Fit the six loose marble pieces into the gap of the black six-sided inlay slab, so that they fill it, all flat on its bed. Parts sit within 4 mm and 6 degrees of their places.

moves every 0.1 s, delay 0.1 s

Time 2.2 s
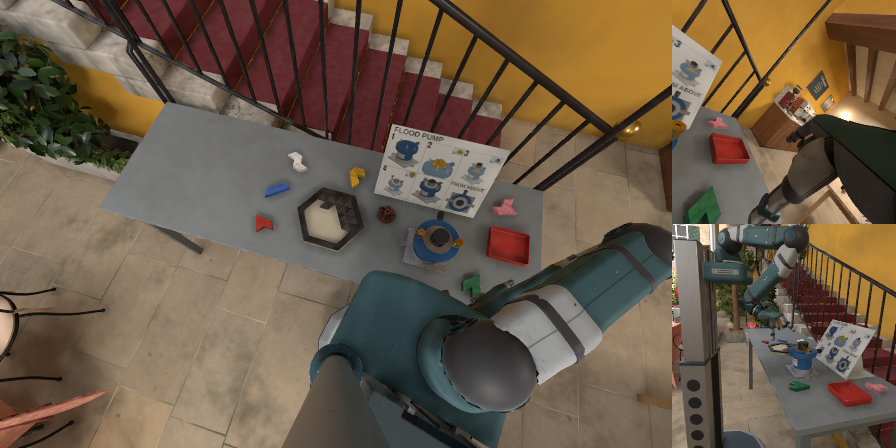C568 R610711282540588525580454539072t515488623i516605624m506544575e625615284 E529569

B489500550
B487499558
R499500500 B486499566
B485499571
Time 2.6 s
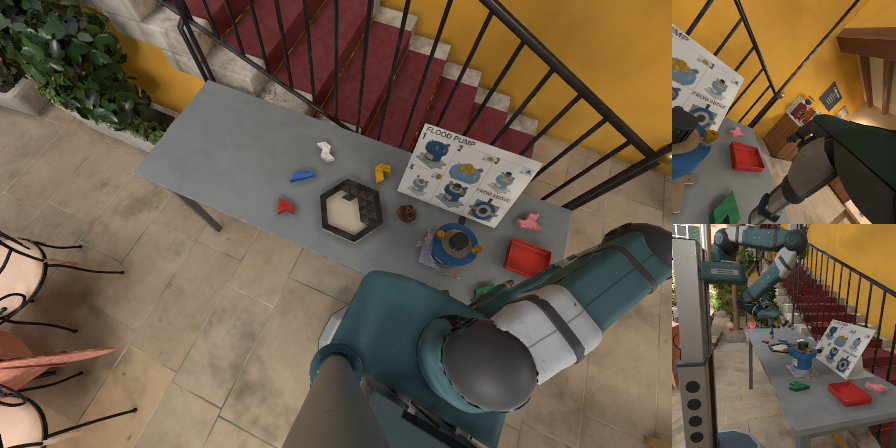C568 R610711282540588525580454539072t515488623i516605624m506544575e626615283 E529569

B484499576
R500499500500500501500 B482499580
B482499583
B482499584
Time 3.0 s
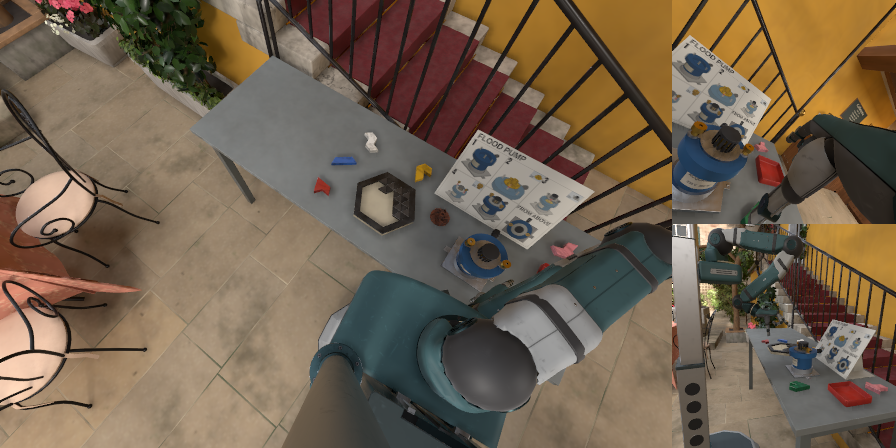C568 R610711282539589525580454539072t515488623i516605624m506544575e626615283 E529569

B482498585
B482498583
R500500500 B483499579
B484499574
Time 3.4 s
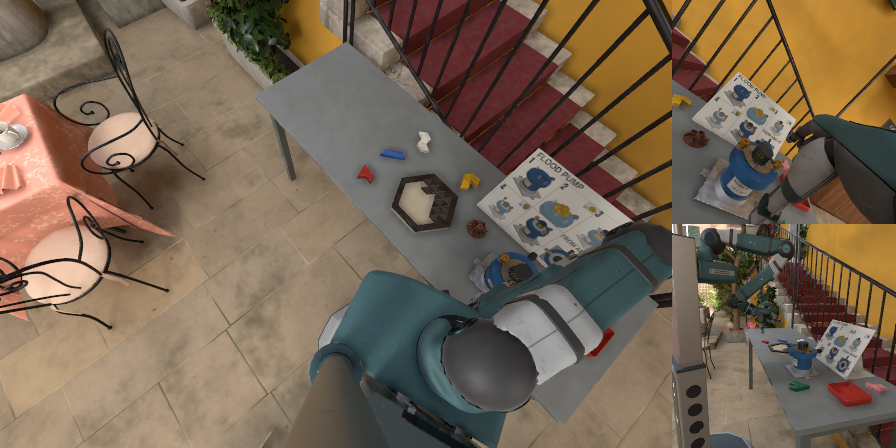C568 R610711282539589525580454539072t515488623i516605624m506544575e626615283 E529569

B485499571
B486499565
B487499556
B489499547
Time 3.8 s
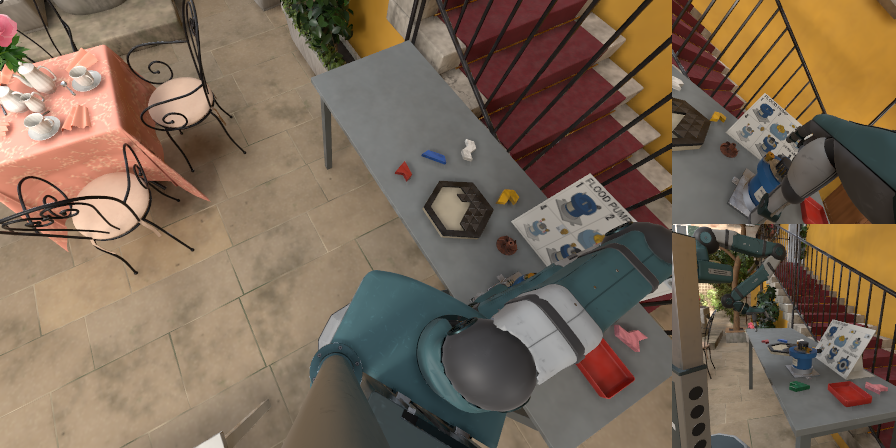C568 R610711282539589525580454539072t515488623i516605624m506544575e626615284 E529569

B492499538
B494500529
R501501500 B496500519
hold
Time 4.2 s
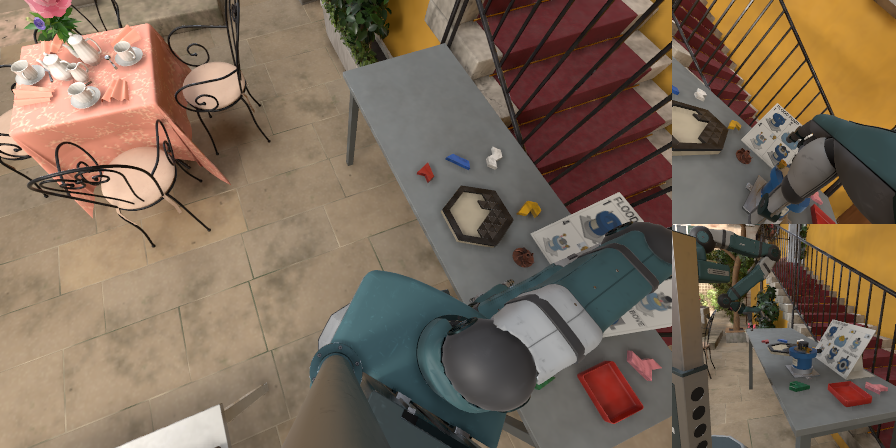C568 R610711282539589525580454539072t515488623i516605624m506544575e625615285 E529569

B508500501
B523500499
B535500500
R502501504499500500500 B537500501
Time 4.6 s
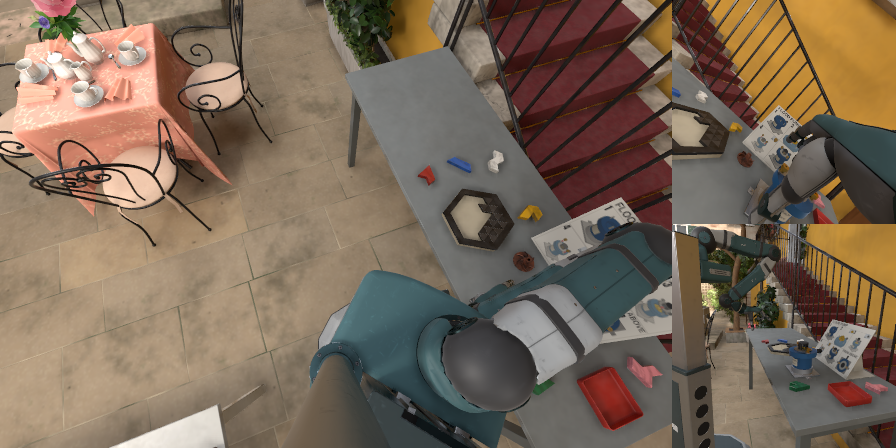C568 R610711283539589525580454539072t515488623i516605624m506544575e624615285 E529569

R501500501 B528500501
hold
hold
hold
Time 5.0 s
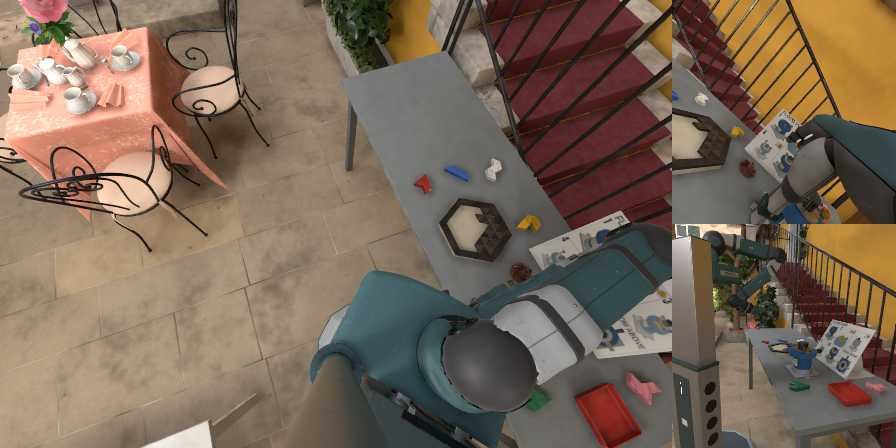C568 R610711282539589524580454539072t515488623i516605624m506544575e624615284 E529569

hold
hold
E497499
E480497
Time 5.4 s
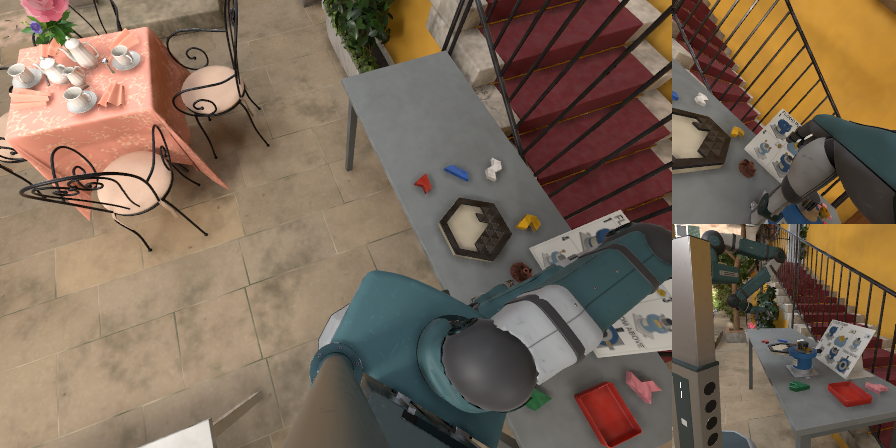C568 R610711282539589524580454539072t515488623i516605624m506544575e624615284 E529569

E453492
E419487
E387482
E363478
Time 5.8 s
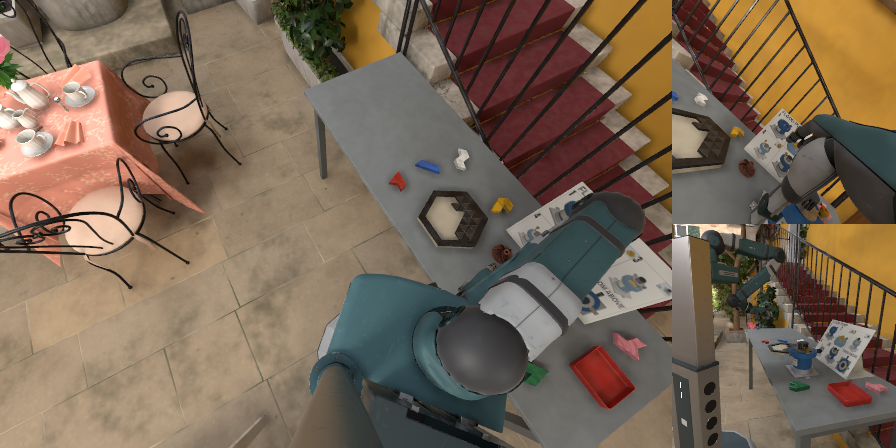C566 R599711304533589532570454555072t515488623i516605624m506544575e612615309 E517567

E350476
E348475
E358477
E379480
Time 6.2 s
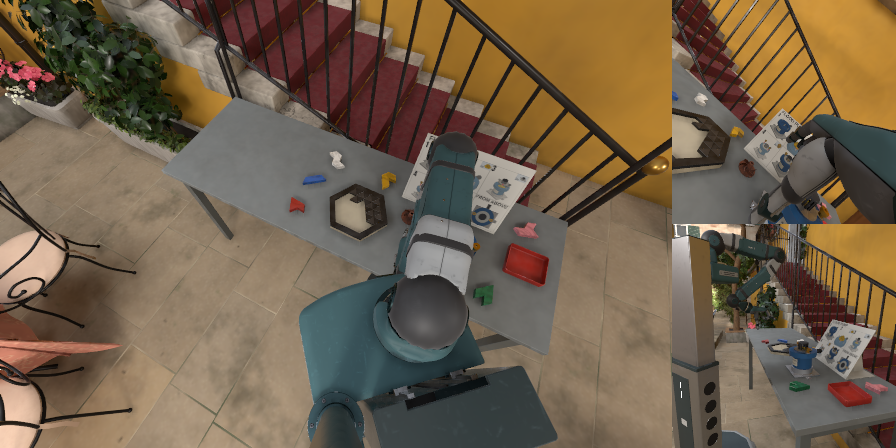C560 R542712349509589545526454585072t515488623i516605624m506544575e549616361 E481561

E409485
E445491
hold
hold
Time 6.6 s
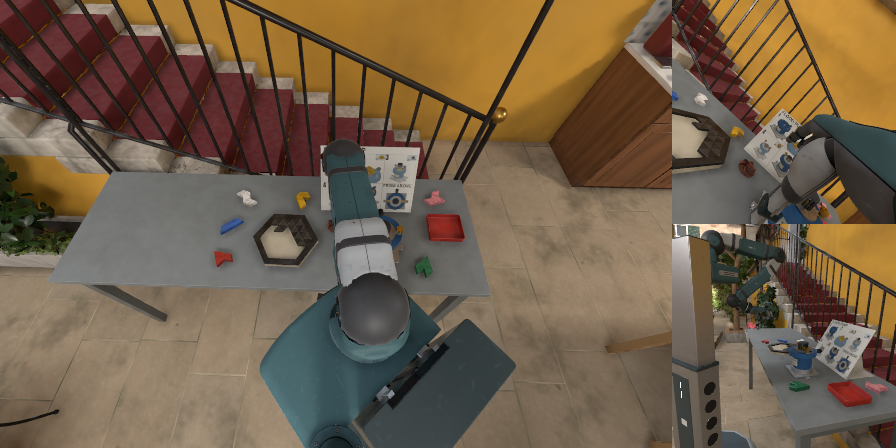C557 R497713356491589545492454589072t515488623i516605624m506544575e500617370 E460558

hold
hold
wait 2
R507501508499503499500t500505501i500495501
R514502517498506499500t500512501i500489501
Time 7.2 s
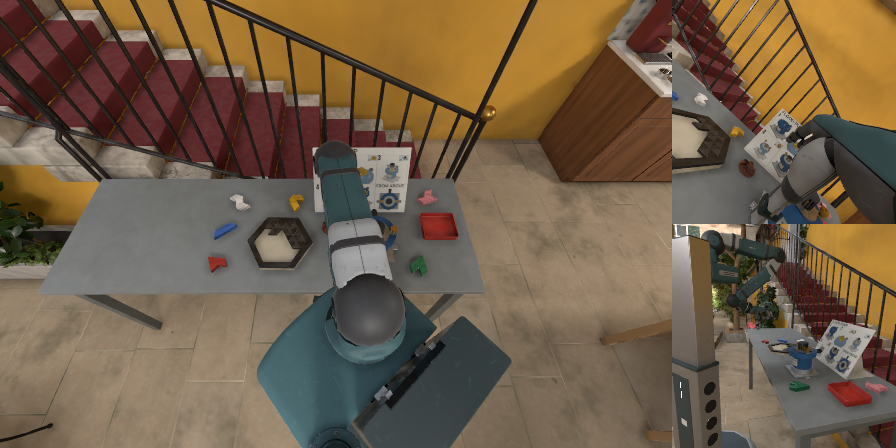C557 R495713356490589545491454588072t515488623i516605624m506544575e497617370 E459557

R522501526497509499500t500508501i500492501
R529500531496511499500t500506500i500495500
R535498533496512499500t500503501i500496501m500500499
R540497531496513499500t500507501i500491501m500500498
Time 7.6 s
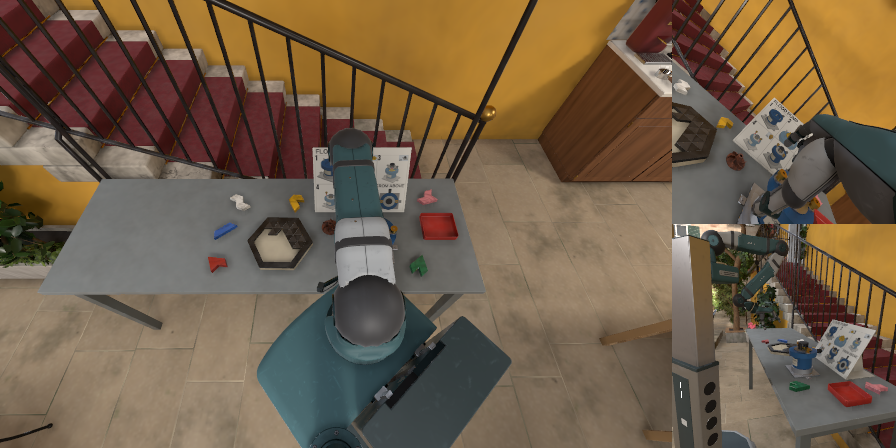C557 R504714366497591542501458591057t515498624i516595625m506544575e508608371 E459557

R544495528496513499500t500501500i499500500m500499500
R547493525496513500500m500500501
R548491521496513500500m500500501
R549490516496513500500
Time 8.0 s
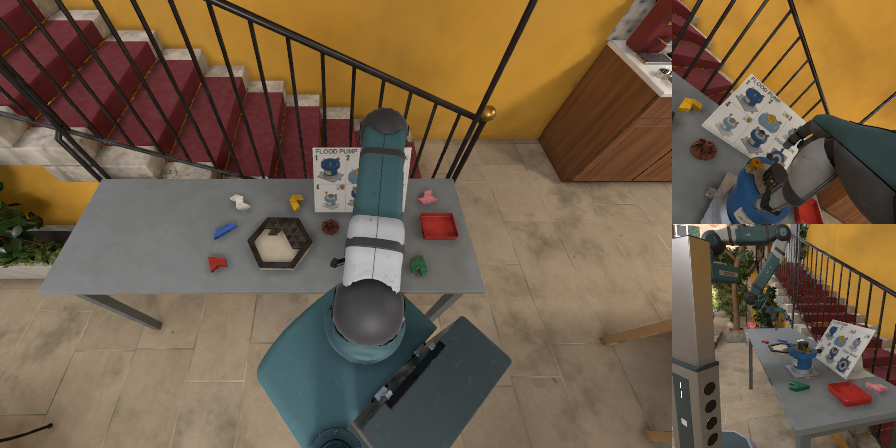C557 R521713378505593537517463591052t515501625i515593626m506543574e524594368 E459557

R550489512496513500500
R551487509496513501500
R552486505496513501500
R552486502497512500500
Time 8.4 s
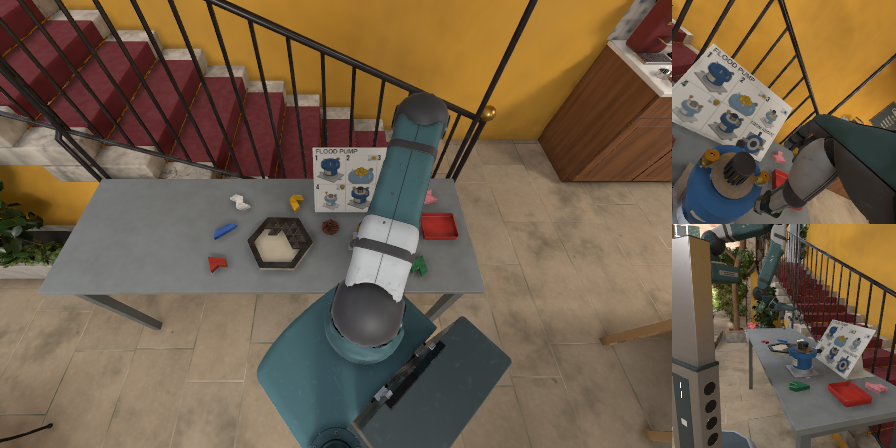C557 R542708383510595530535468588054t515500625i515594625m506543575e537582361 E459557

R551485499497512500500
R551484496497512501500
R550483491497512501500
R549483488497511501500
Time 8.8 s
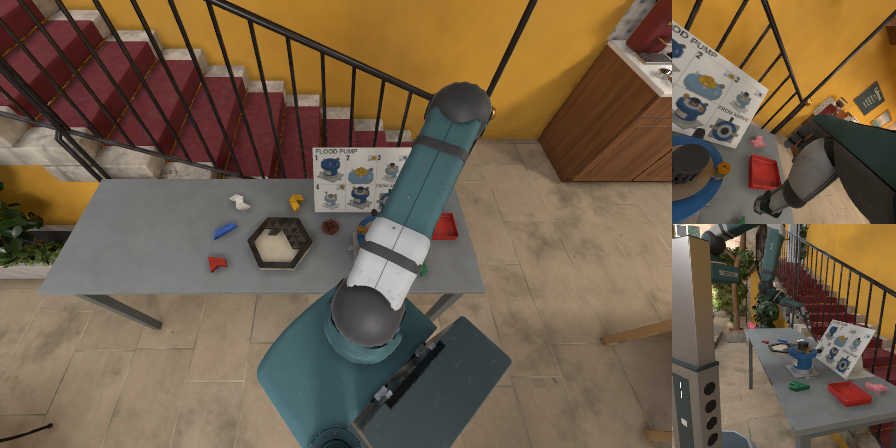C557 R562702383513596524550473582054t515500625i515594625m506543575e548571351 E459557

R546483486497511501500
R542484486498510501500
R535486486498508500500
R526490488498506500500
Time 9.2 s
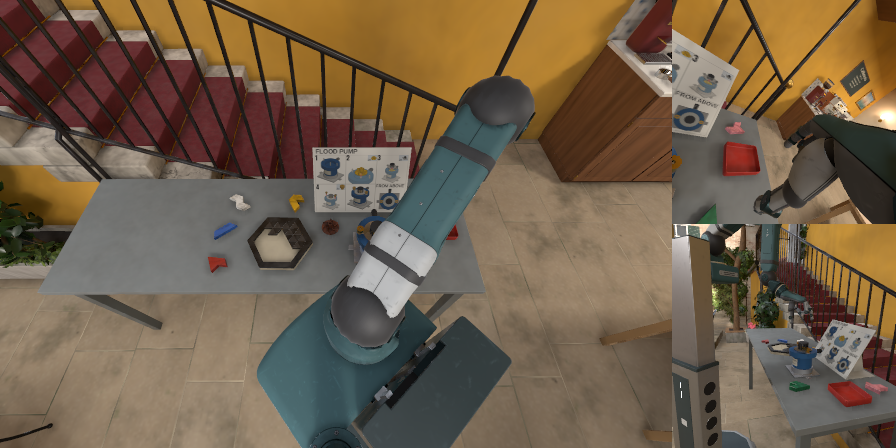C557 R581695378514597518563477574054t515500625i515594625m506543575e554563340 E459557

R514495493
R506498497
hold
hold
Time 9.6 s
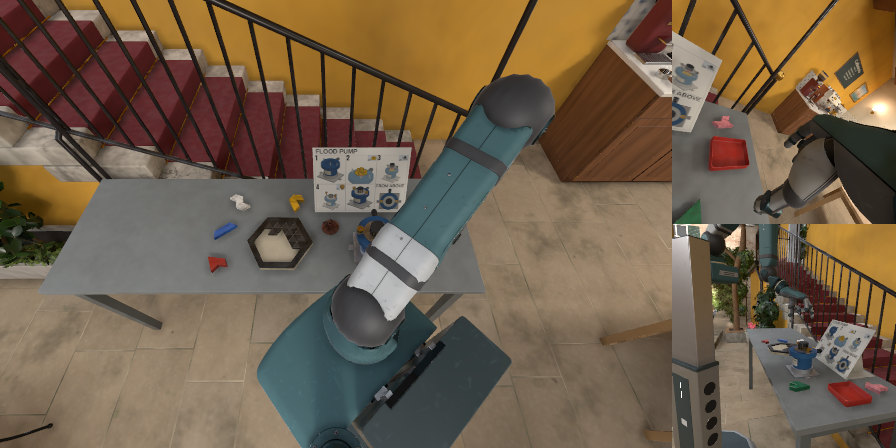C557 R588693375515598516567478571054t515500625i515594625m506543575e556560336 E459557

hold
R500502500
R500506500e500506500
R500511500e499512500
R500516500e499516499
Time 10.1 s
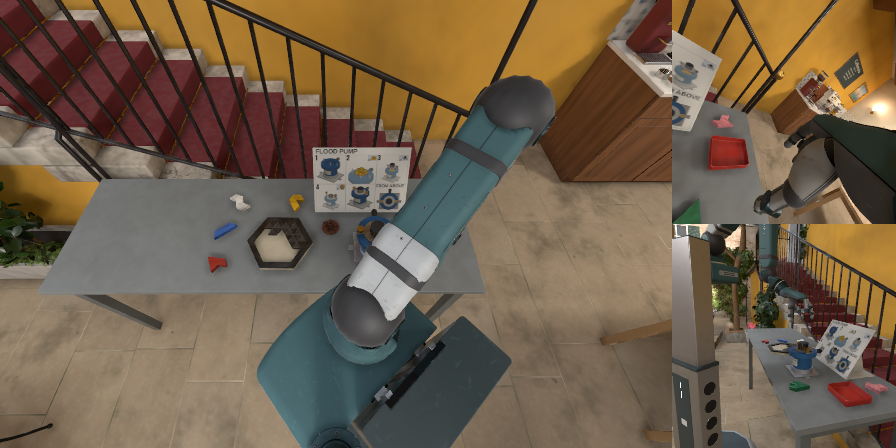C557 R588693375515598516567478571054t515500625i515594625m506543575e556561336 E459557

R500519500e500520500
R499524500e501524502
R500526500e502526503
R500525500e502525502
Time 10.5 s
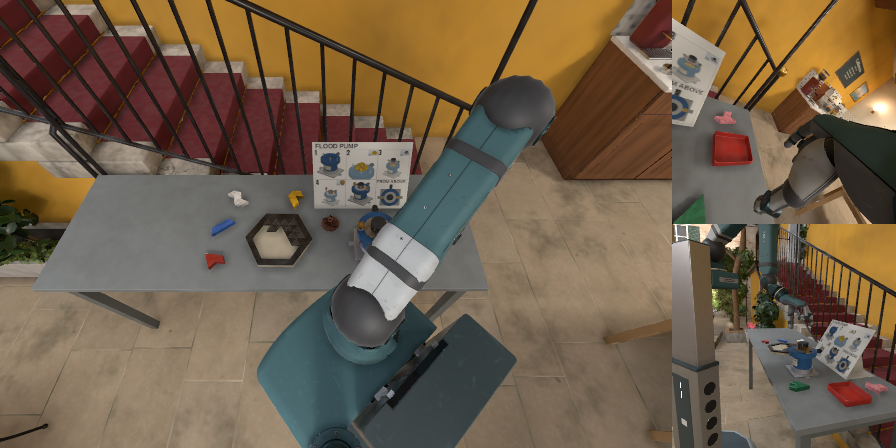C557 R588693375515598516567478571054t515500625i515594625m506543575e557561336 E459557

R500522500e501522501
R500519500e500520500
R500518500e499518499
R500520500e499520499
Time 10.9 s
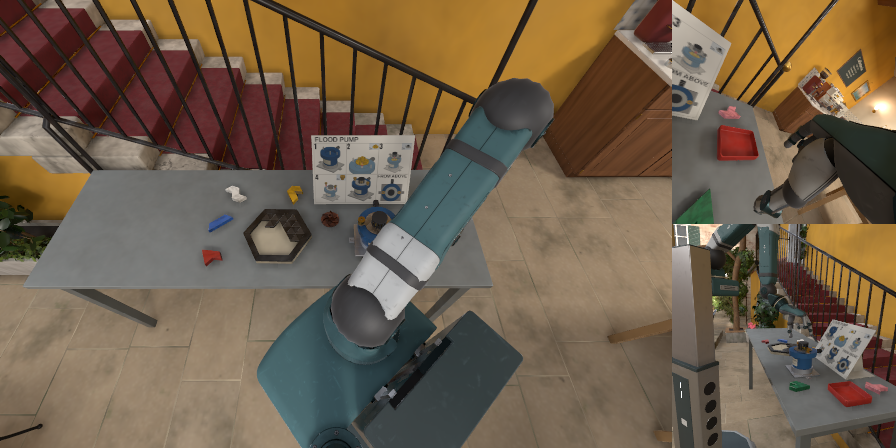C557 R588695375515598516567478571054t515500625i515594625m506543575e557562336 E459557

R499522500e500522500
R500521500e500521500
R500521500e500521500
R500521499e500521499
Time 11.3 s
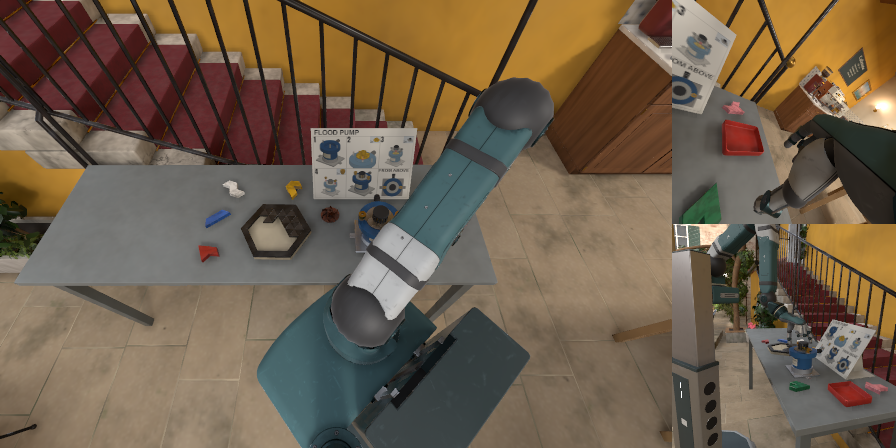C557 R588694375515598516567478571054t515500625i515594625m506543575e557562336 E459557

R500522499e500522500
R500521500e500521500
R500521500e500522500
R500522500e500522500
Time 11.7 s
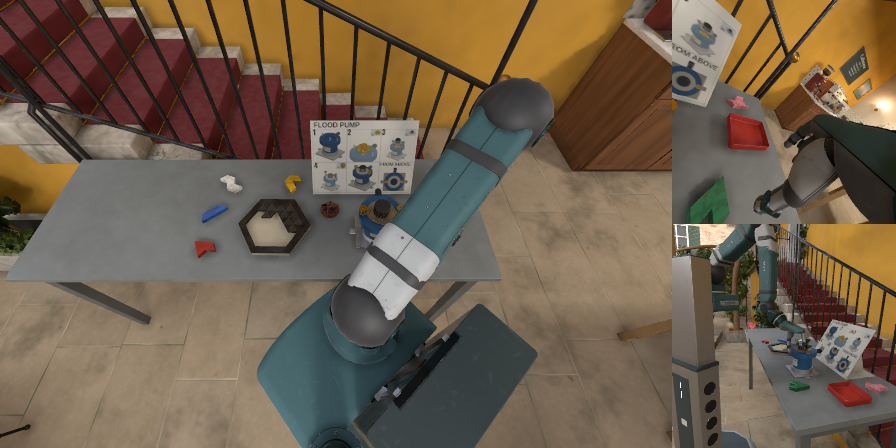C557 R588694374515598516567478571054t515500625i515594625m506543575e557562336 E459557

R500521500e500521500
R500521500e500521500
R500521500e500521500
R500521500e500521500
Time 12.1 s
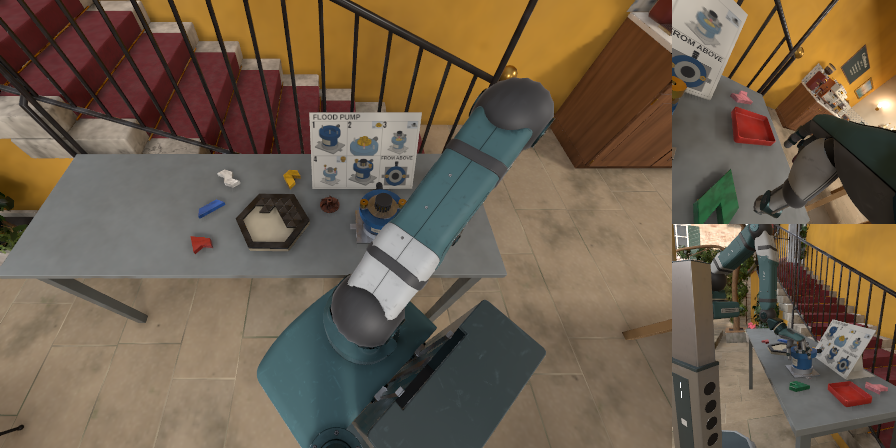C557 R588694375515598516567478571054t515500625i515594625m506543575e557562336 E459557

R500520500e500520500
R500520500e500520500
R500520500e500520500
R500520500e500520500
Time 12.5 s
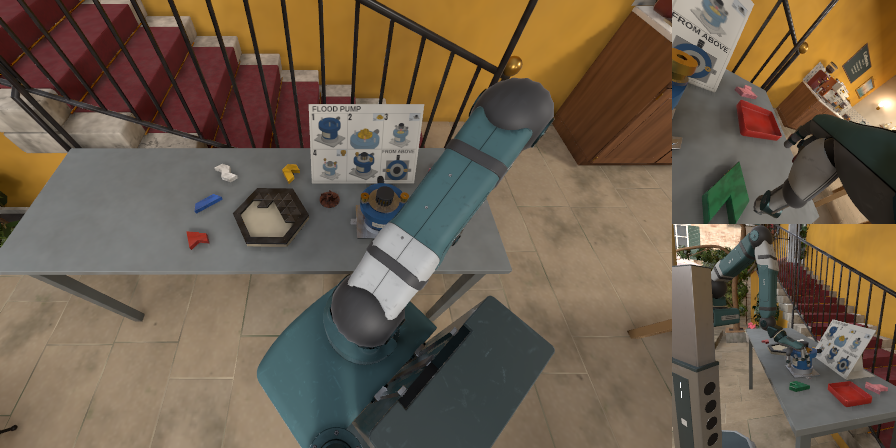C557 R588694375515598516567478571054t515500625i515594625m506543575e557562336 E459557

R500519500e500520500
R500519500e499519499
R500516500e497517497
R500512500e497512497
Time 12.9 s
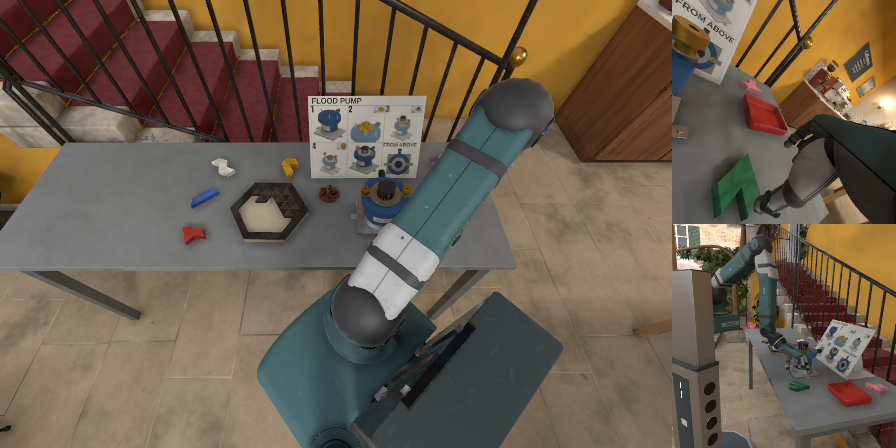C557 R588694375515598516567478571054t515500625i515594625m506543575e557562336 E459557

R500506500e498507498
hold
hold
hold
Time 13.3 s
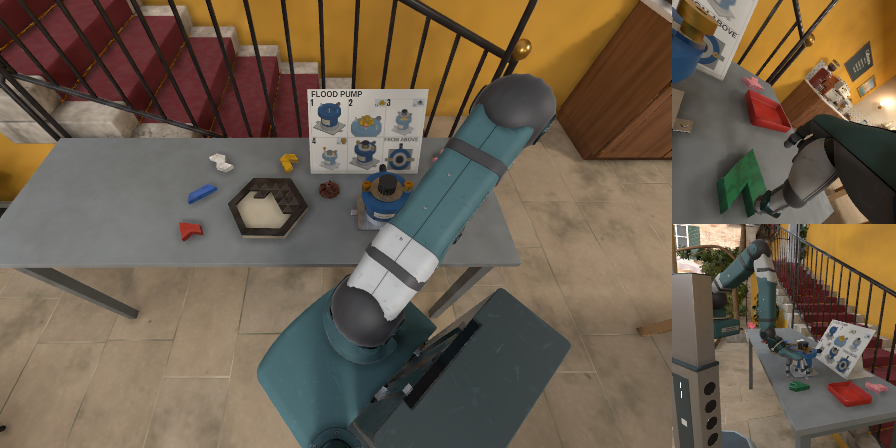C557 R588692375515598516567478571054t515500625i515594625m506543575e556560335 E459557

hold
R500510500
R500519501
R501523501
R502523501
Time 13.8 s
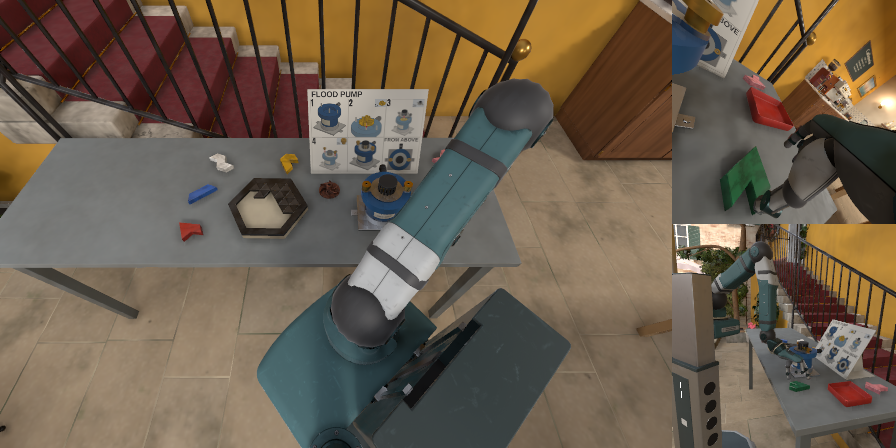C557 R588696375515598516567478571054t515500625i515594625m506543575e558563337 E459557

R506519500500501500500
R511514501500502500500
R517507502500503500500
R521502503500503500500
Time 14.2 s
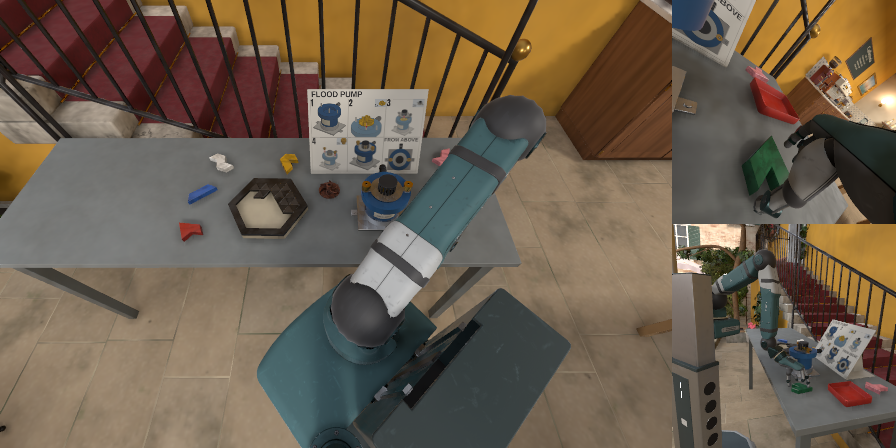C557 R591704375515598516568478570054t515500625i515594625m506543575e562571340 E459557

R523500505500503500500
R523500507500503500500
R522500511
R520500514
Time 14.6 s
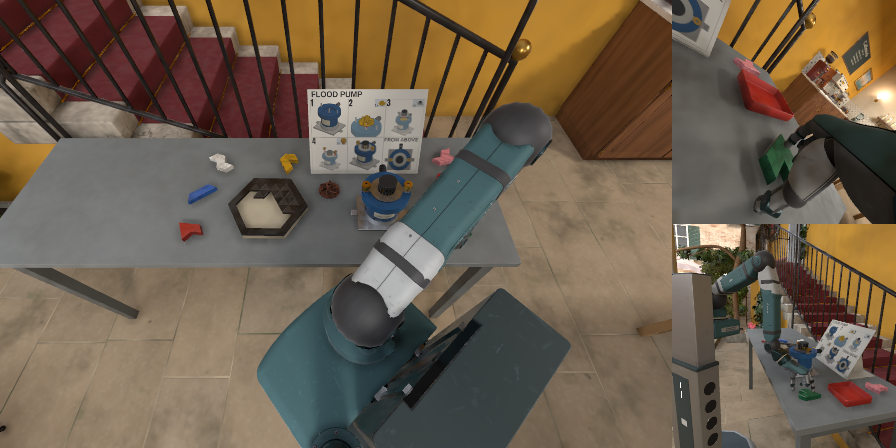C557 R600705377516598515571478567054t515500625i515594625m506543575e564572338 E459557

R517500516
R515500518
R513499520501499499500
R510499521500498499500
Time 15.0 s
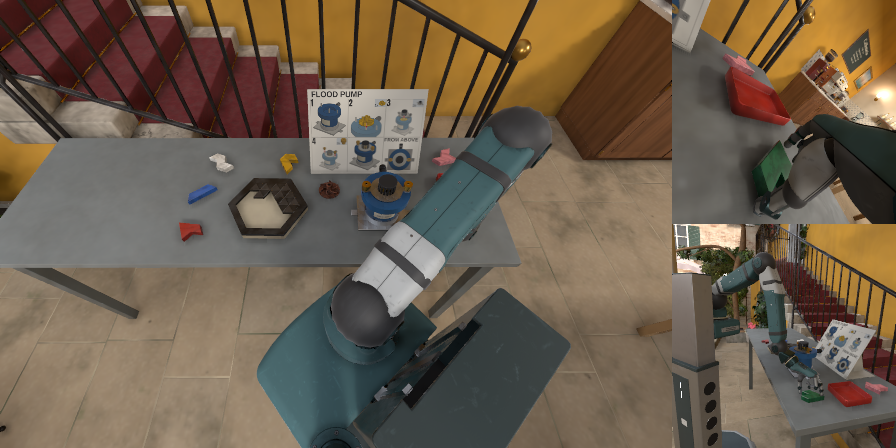C557 R607705384515598515571479567055t515498624i515594625m506543575e565574339 E459557

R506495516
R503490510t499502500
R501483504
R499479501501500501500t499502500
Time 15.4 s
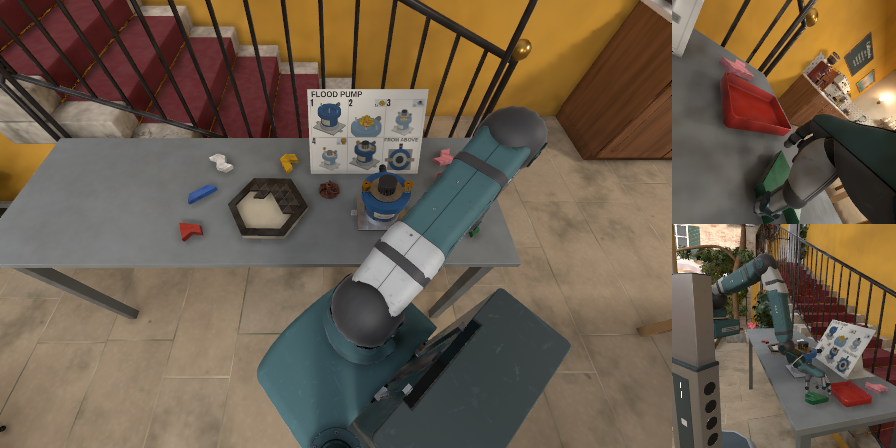C557 R610703390516598515569478569055t515499624i515594625m506543575e564574340 E459557

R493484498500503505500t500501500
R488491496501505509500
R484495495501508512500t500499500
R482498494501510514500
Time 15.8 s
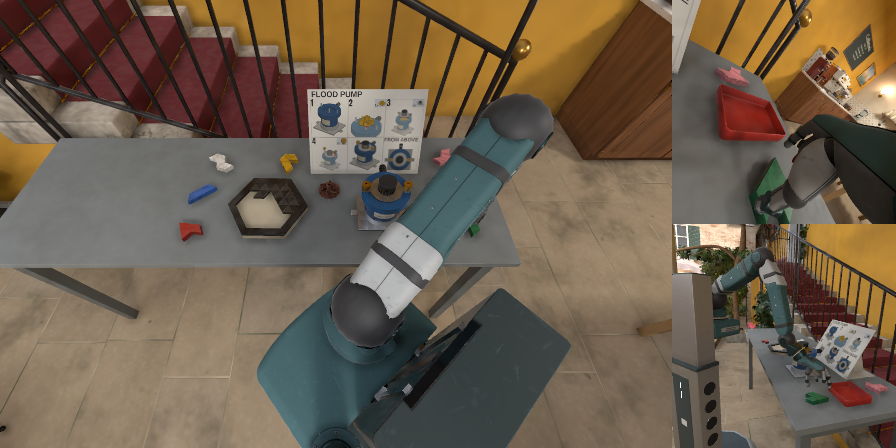C557 R608696390510598516573482566053t515501624i515594625m506543575e561568338 E459557

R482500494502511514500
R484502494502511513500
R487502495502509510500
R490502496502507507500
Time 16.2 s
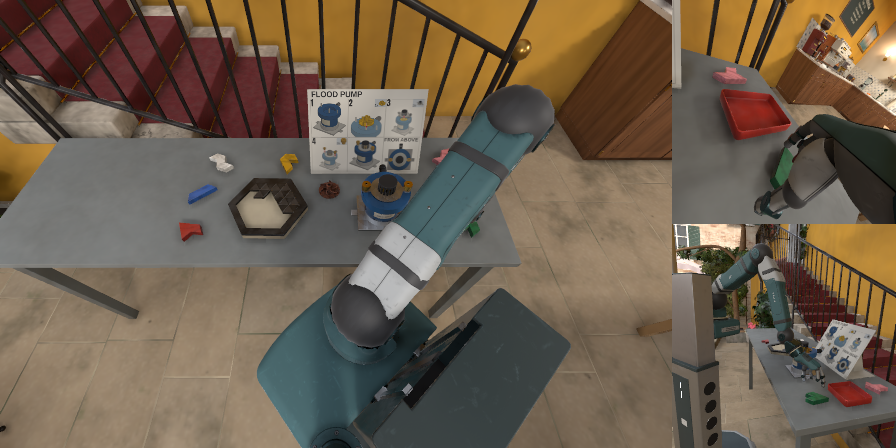C557 R600696388493598518584496553054t515500624i515594625m506543575e559564337 E459557

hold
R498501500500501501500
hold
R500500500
